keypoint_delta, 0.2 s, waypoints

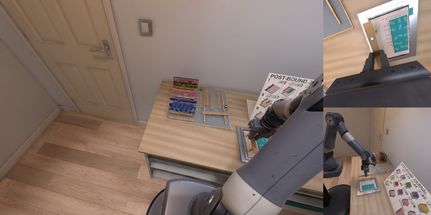R 467 631 326, 1 100 0, 98 -1 -22, 19. Base. Camera 731, 0 77 64, 100 0 0

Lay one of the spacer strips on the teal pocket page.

R516506506517499495480499503 B500500500
